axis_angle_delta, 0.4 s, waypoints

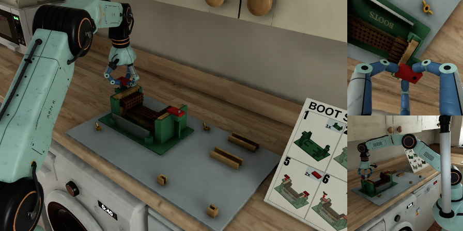R 561 311 141, 7 3 -100, 4 100 3, 33, tips 0 -24 132, 21 13 132, -22 12 132. Base. Camera -124 -482 658, 65 54 -53, 64 -77 2

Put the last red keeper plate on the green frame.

position: 0.2 0.6 -0.7; rotation: -0.33 0.75 0.57 5.3; gripper: 1.9; thumb: 0.0 0.0 -0.1; index: -0.5 -0.1 -0.2; middle: 0.6 -0.1 -0.2
base: 0.0 0.0 0.0
